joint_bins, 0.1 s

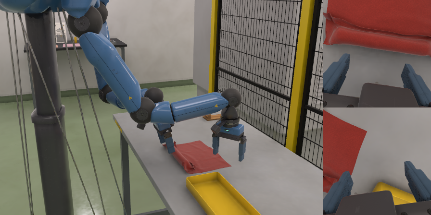R joints 5 24 80 2 -103 -54, 584 -255 87, 2 3 -100, 76 -65 0, 94. L joints -54 8 98 -13 -100 64, 368 -97 64, 24 5 -97, 21 -98 0, 94. Torso joints 797. Base. Camera 208 -1441 687, 10 94 -32, 99 -10 -1

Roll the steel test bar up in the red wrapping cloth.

130 129 127 130 128 109 254 130 128 121 128 135 128 254 128 128 128 128
